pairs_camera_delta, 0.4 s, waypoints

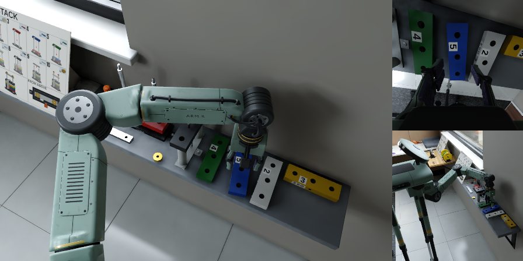R 134 92 822, 2 57 82, 97 19 -15, 60. Base. Camera 806, 2 -56 -83

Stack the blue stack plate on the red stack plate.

position x=+0 y=+30 z=+47 rotation rx=+0.0 ry=-0.3 rz=-0.4 | base forward=+0 left=+0 turn_left=+0.0
